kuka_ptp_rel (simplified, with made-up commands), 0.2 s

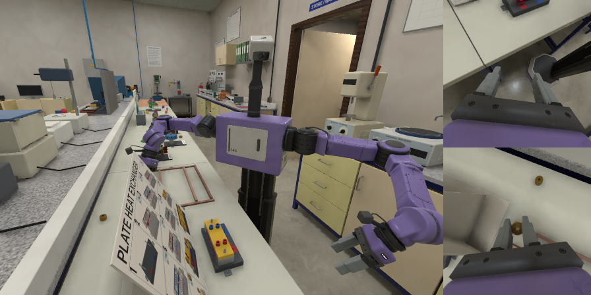R joints 154 92 25 133 43 84 28, 462 -341 1065, 47 -2 -88, -12 -99 -4, 24. L joints 88 97 81 100 106 88 -116, 412 414 1032, 11 -66 -74, -99 -15 -1, 67. Torso joints 843. Base. Camera 957 326 1505, -83 -45 -33, -49 87 2

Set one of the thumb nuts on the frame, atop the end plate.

R: PTP_REL {A1 -1.11, A2 -9.03, A3 6.01, A4 1.28, A5 10.52, A6 3.80, A7 5.45}
R: GRIP(18.3)
L: PTP_REL {A1 0.04, A2 0.12, A3 0.06, A4 0.25, A5 -0.08, A6 -0.04, A7 0.19}
